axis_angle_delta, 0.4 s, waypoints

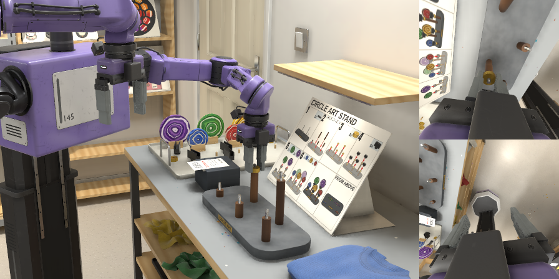R 404 -130 359, 0 0 -100, 0 -100 0, 94. L 489 278 133, 0 0 -100, -48 -88 0, 27. Base. Camera 1250 -943 665, -57 76 -30, 80 60 0

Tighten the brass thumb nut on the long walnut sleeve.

right position: 0.0 0.0 0.0
left position: -0.1 0.0 0.0; rotation: 0.00 0.00 -1.00 60.0; gripper: 2.0
base: 0.0 0.0 0.0
